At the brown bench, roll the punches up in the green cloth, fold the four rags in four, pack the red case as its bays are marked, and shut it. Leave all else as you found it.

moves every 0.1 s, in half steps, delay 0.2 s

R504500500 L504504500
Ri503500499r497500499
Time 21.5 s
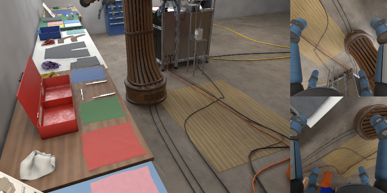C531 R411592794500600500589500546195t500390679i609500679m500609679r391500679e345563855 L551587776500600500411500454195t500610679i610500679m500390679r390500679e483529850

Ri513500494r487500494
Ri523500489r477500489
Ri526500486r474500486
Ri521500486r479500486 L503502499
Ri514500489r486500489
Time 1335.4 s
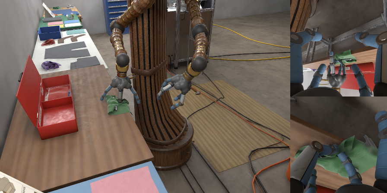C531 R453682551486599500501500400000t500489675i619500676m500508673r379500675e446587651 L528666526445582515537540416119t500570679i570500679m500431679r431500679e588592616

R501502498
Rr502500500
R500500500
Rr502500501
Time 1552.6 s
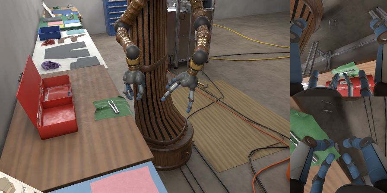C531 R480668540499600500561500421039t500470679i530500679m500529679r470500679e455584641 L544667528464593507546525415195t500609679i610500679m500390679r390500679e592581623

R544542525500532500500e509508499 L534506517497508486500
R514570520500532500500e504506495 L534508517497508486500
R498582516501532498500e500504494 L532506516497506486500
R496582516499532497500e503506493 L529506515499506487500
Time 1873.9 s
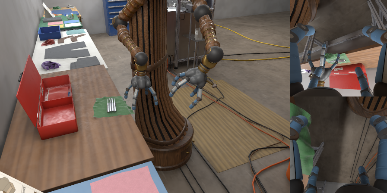C531 R486684554495600498593504464195t500393679i608500679m500608679r392500679e452579647 L548653514449586510545537419159t500589679i590500679m500410679r410500679e587561607

hold
hold
hold
hold
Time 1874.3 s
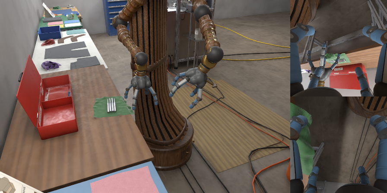C531 R486684554495600498593504464195t500393679i608500679m500608679r392500679e452579647 L547653514449586510545537419159t500589679i590500679m500410679r410500679e587561607

R492480499
R479464494
R458470480500508500500
R439488469500518500500
R431496461501524498500
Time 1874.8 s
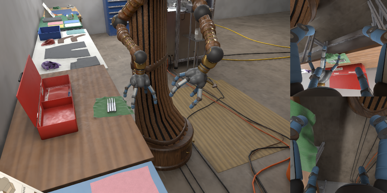C531 R484680553495600498593504463195t500393679i608500679m500608679r392500679e450577647 L548653514449586510545537419159t500589679i590500679m500410679r410500679e587561607

R435498463500522500500
R458506476499514502500
R482512491499508502500
R496512499
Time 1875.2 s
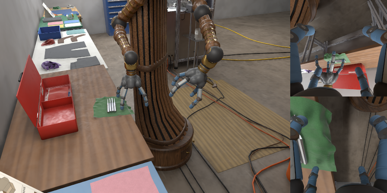C531 R470679545495600499586503450195t500393679i608500679m500608679r392500679e451579644 L547653514449586510545536419159t500589679i590500679m500410679r410500679e587561607

R499510502
R501510503
R499510502
R499510502
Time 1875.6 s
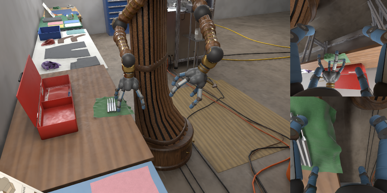C531 R468681544495600499585504447195t500393679i608500679m500608679r392500679e451581642 L548653514449586510545537419159t500589679i590500679m500410679r410500679e587561607

R499508502
hold
R499504504
hold
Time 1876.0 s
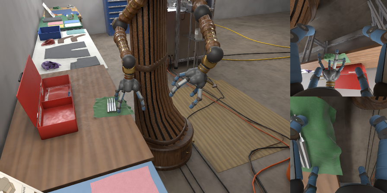C531 R468683544494600499585504447195t500392679i608500679m500608679r392500678e452582642 L547653514449586510545537419159t500589679i590500679m500410679r410500679e587561607

hold
R502502505501498498500r501500501
R505502508501494496500
R507502511500494496500t500500501r502501501
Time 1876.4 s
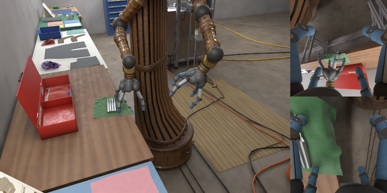C531 R468683544493600499585505447195t500392679i608500679m500608679r392500678e452582642 L548653514449586510545537419159t500589679i590500679m500410679r410500679e587561607

R508502512499494497500
R508502512501494498500r504502501
R509502510501492496500r504501501
R511502511501492496500
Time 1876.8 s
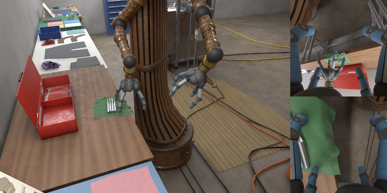C531 R469683545493600498587505450195t500391679i608500679m500608679r391500678e451580643 L547653514449586510545537419159t500589679i590500679m500410679r410500679e587561607

R510502512500494496500t500503501
R508502512500494496500r505502502
R509502510501494496500t500504501
R511502511501494496500r505502502
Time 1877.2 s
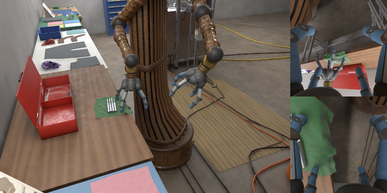C531 R471683547494600498589505455195t500390679i608500679m500608679r391499678e450579643 L547653514449586510545537419159t500589679i590500679m500410679r410500679e587561607

R511504511501494498500
R508504512501492498500t500503500r505503502
R510502512501492496500
R511502511502494494500
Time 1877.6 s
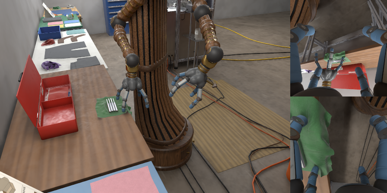C531 R472683548493600498591505458195t500392679i608500679m500608679r392499679e449578644 L547653514449586510545537419159t500589679i590500679m500410679r410500679e587561607

R511502511501494496500r505504501
hold
hold
hold
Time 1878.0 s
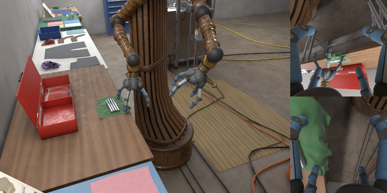C531 R474683550494600497593505463195t500393679i608500679m500608679r392499679e448577645 L547653514449586510545537419159t500589679i590500679m500410679r410500679e587561607

Rt500501501
hold
hold
hold
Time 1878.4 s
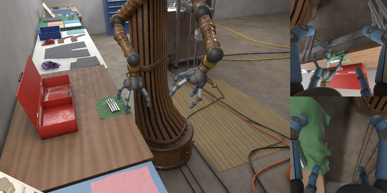C531 R474683550494600497593505463195t500393679i608500679m500608679r393500679e448576645 L547653514449586510545537419159t500589679i590500679m500410679r410500679e587561607

Rr503503502
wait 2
Rr502503501
hold
Rt500501500
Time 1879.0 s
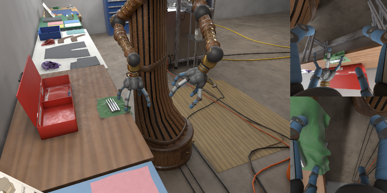C531 R474683550494600497593505463195t500393679i608500679m500608679r393500680e448576645 L547653515449586510545536419159t500589679i590500679m500410679r410500679e587561607

R503496503501498498500
R505490504499498502500t500500501
R503484503499500504500t500499500r501502500
R503486503497502507500t500501500i498500500m500498500r500498499
R500494504494502515500t500504501i493500502m500494502r503497501
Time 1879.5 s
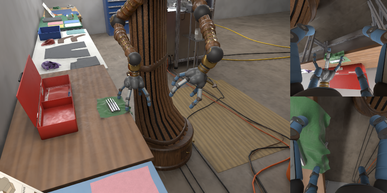C531 R475682550492600496593506464195t500393679i608500679m500608679r395503680e448576645 L547653514449586510545537419159t500589679i590500679m500410679r410500679e587561607

R501504503492502522500t500502500i498500500m500498500r500498499
R500506500489502528500t500501500i497500501m500497501r502499500e513516494
R500506500489502528500t500505501i492500502m500492502r508500502
R498506499488504527500t500499500i501500500m500501500r499500500e516518491
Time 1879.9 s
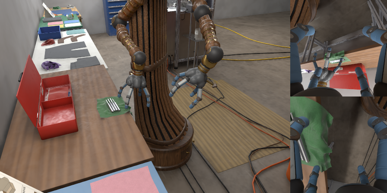C531 R475681550479597492591516462189t500396680i604500680m500604680r396500680e451578647 L548653515449586510545537419159t500589679i590500679m500410679r410500679e587561607

R497508501488504527500t500503501i496500501m500496501r504500501e508518484
R499508504489504528500t500500499i503500498m500503498r497500498e511520481
R499508502489502528500t500503498i500500498m500500498r500500498e521526484
R500508500488502527500i500500498m500500498r500500498
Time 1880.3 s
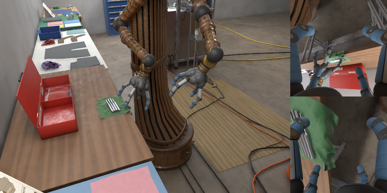C531 R474683549459590484585531458184t500398680i601500681m500601681r400500681e453581645 L548653514449586510545537419159t500589679i590500679m500410679r410500679e587561607

R497508501489504528500t500503499i497500499m500497499r503500499
R498508499489502530500t500501501i498500501m500498501r502500501e513528466
R494510500488500532500t500506502i492500502m500492502r508500502e510528461
R492510499488500532500t500502500i499500500m500499500r501500500
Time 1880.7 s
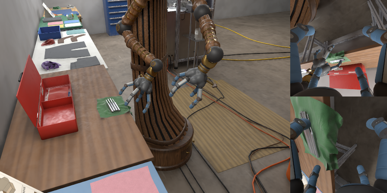C531 R473684549441578479576545453179t500401678i599500679m500599679r401500679e458586642 L548653514449586510545536419159t500589679i590500679m500410679r410500679e587561607

R494510500488500532500t500502501i495500501m500495501r505500501
R494510500488500532500t500499499i501500499m500502499r499500499
R494510500488500532500t500503499i498500499m500498499r502500499
R494510500488500532500
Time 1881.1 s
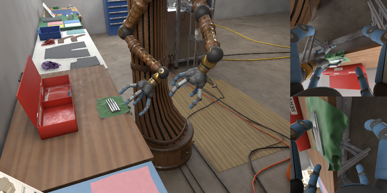C531 R471686548424559472564557448172t500404680i595500680m500595680r405500680e462592635 L547653514449586510545536419159t500589679i590500679m500410679r410500679e587561607

R492508499488500532500t500504499i497500499m500497499r503500499
R482504497491500524500t500501500i498500500m500499500r502500500
R472500494494500517500t500505501i492500501m500493501r508500501
R467498492495502513500t500499500i499500500m500499500r502500500
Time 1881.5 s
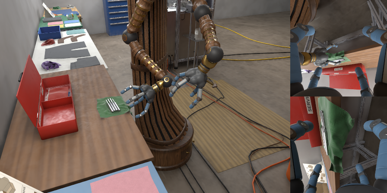C531 R469687547413537467549566443166t500408678i592500679m500593679r408500679e469599629 L548653514449586510545536419159t500589679i590500679m500410679r410500679e587561607

R469500491495502513500t500503501i493500501m500493501r507500501
R469500491494500515500t500500499i501500500m500500499r498500500
R471496491495500513500t500503500i496500500m500496500r504500500
R482488496t500500499i503500499m500502499r497500499
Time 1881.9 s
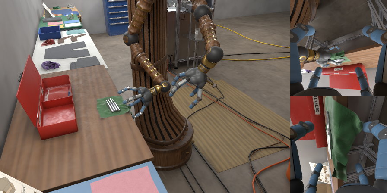C531 R462687544409526467541568440159t500410679i587500680m500588680r413500680e471601626 L547653514449586510545536419159t500589679i590500679m500410679r410500679e587561607

R493480502499500502500
R499476504t500499500
R503478503
R508484507e501498509
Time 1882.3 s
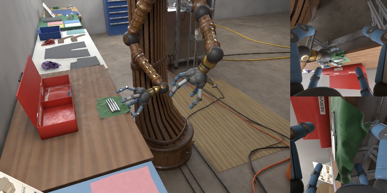C531 R459684543408521467538569439159t500411678i589500679m500589679r411500679e471601625 L548653514449586510545537419159t500589679i590500679m500410679r410500679e587561607

R514490509e512502513
R516494508e518504515
R517492506e517504513
R509484505e505498510
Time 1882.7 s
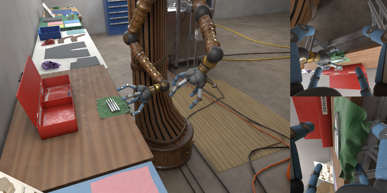C531 R461681544408521466538569439160t500410679i590500679m500590679r411500679e471601627 L548653514449586510545537419159t500589679i590500679m500410679r410500679e587561607

R502476505e495494509
R499472504
R499474502
R499484502
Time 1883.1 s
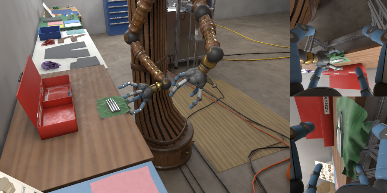C531 R463677545408521467538569439160t500410679i590500679m500590679r411500679e472600630 L548653514449586510545537419159t500589679i590500679m500410679r410500679e587561607

hold
hold
hold
R505492504
R509486505
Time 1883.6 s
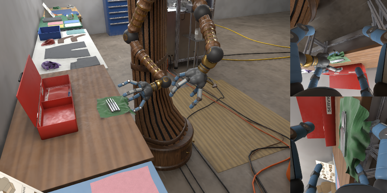C531 R463675545408521467538569439160t500410679i590500679m500590679r411500679e470599631 L548653514449586510545537419159t500589679i590500679m500410679r410500679e587561607

R511484506
R510482508
R506482507
R505484504
